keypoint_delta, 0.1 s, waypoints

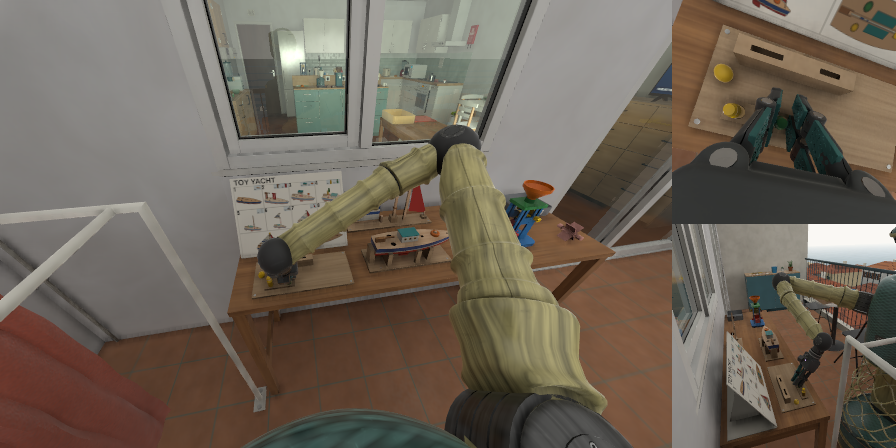R -161 575 496, -9 85 52, 98 0 18, 17. Camera 621, 0 60 80, 100 0 0

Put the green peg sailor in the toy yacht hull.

R510461509516498505483498499
